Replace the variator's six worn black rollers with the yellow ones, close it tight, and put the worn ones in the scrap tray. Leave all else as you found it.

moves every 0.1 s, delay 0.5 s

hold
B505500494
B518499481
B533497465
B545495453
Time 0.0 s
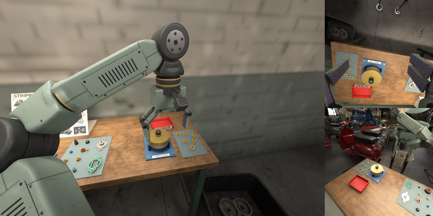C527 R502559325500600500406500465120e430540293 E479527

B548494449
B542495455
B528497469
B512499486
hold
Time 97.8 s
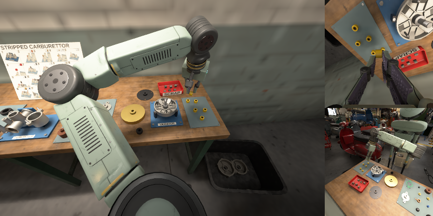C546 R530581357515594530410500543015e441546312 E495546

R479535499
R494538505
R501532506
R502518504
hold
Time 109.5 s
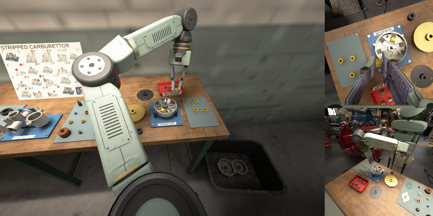C546 R513581364492594468404501529015e456542320 E495546

hold
hold
R500503500
R500507499
R499508498
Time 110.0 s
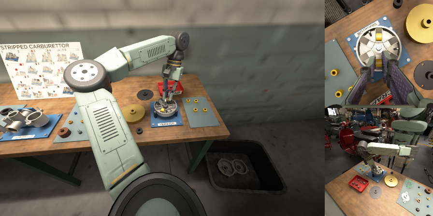C546 R506597363486594470410500543015e449547319 E495546

R499507498
hold
hold
hold
R500500500500500500510
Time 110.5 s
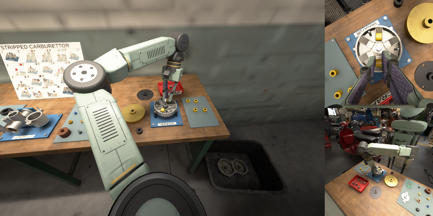C546 R506599362486594470409500542015e449548319 E495546

R500500500500500500503
R500499500
R501498501
R502489503
R503475506
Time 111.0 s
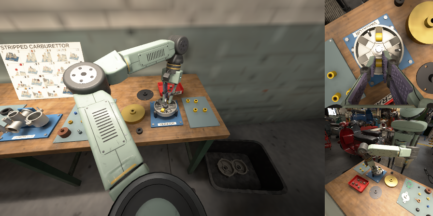C546 R506601362486594470409500542015e448548319 E495546

R507462508500499500500
R514457509498498501500e526477505
R528465504494494502510e539472507
R545486495490488504500e547479511
R555504489486483505500e550492516
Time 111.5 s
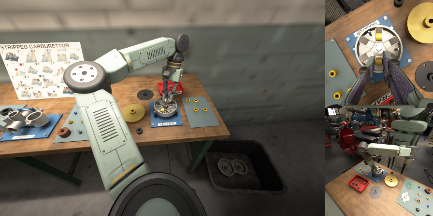C546 R506597363486594470409500542018e449548319 E495546

R557517488484480504500e546506519
R550529490483479502500e535521520
R539542492483480501500e520534520
R526548495485483500500e508537517
R513544497489488500500e500532511
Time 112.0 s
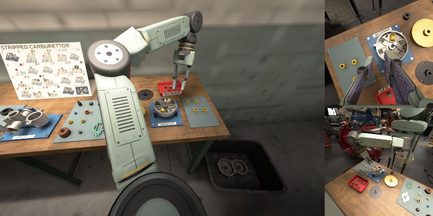C546 R521582364487590458405500530028e466537322 E495546

R504530499494493499500e496520505
R501514500e497509502
hold
hold
hold
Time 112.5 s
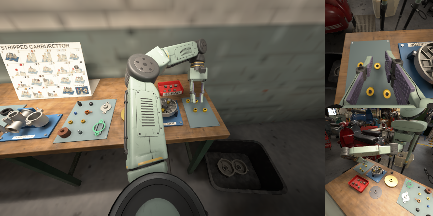C546 R543601359502573432400500496028e482549332 E495546

R499509500
R499517500
R500515500
R500508500500499500489
hold
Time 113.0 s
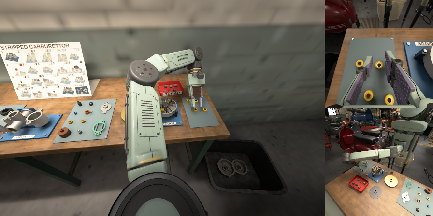C546 R543606359506570429400500492028e482554334 E495546

hold
hold
hold
R500500500500500500497
R500500500501500501500
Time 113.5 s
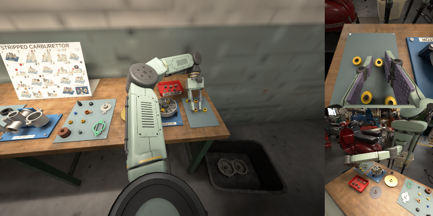C546 R543612359506570429400500491024e481557334 E495546

R500498499505500501500
R500496499510500501500
R500496496517501501500
R500496495523500502500
R500497494527500503500e472473481
R501498495527500503500e472485484
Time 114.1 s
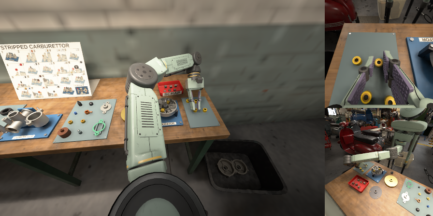C546 R543612359506572430400500491019e481556334 E495546

R501499495527500502500e473492486
R500500495526500502500e476494487
R500501495527500502500e480497489
R501502496527500502500e484500492
R500504496527500503500e488505496
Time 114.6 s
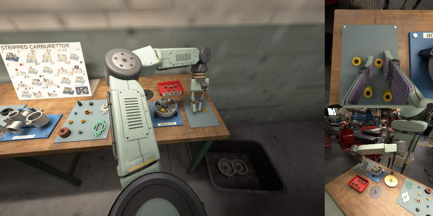C546 R543610356503593464400500492019e470543327 E495546

R500506496525500503500e492509500
R501505497516500501500e496511503
Re498511504
R500502500e499512505
R500502499499500500505e499513505
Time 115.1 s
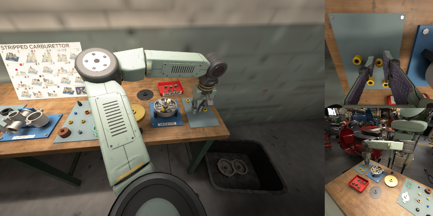C546 R544611354499599514400500492019e458541321 E495546

hold
hold
hold
R500499500500499500500
R500492500500492500500e505507505
